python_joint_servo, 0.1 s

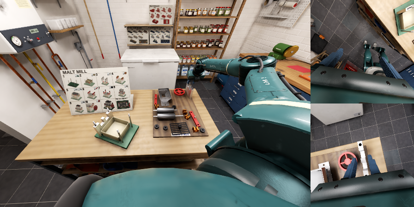R joints 93 64 -117 50 -81 46 17, 551 -653 125, 39 -24 -89, -49 -87 1, 32. L joints 127 70 -91 127 121 -108 62, 298 271 368, 0 0 -100, 0 -100 0, 110. Torso joints 482. Base. Head -32 43. Camera 100 -44 555, 62 -39 -68, -53 -85 0
right.servo_j([1.624, 1.124, -2.049, 0.878, -1.422, 0.802, 0.297])
right.gripper.move(0.032)
left.servo_j([2.209, 1.214, -1.587, 2.213, 2.118, -1.891, 1.088])
left.gripper.move(0.110)
torso.move(0.482)
base.move(0.000, 0.000, 0.000)
head.move(-0.556, 0.749)

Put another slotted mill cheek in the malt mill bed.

right.servo_j([1.604, 1.124, -2.047, 0.878, -1.417, 0.775, 0.309])
left.servo_j([2.209, 1.213, -1.587, 2.212, 2.119, -1.891, 1.089])
head.move(-0.553, 0.748)
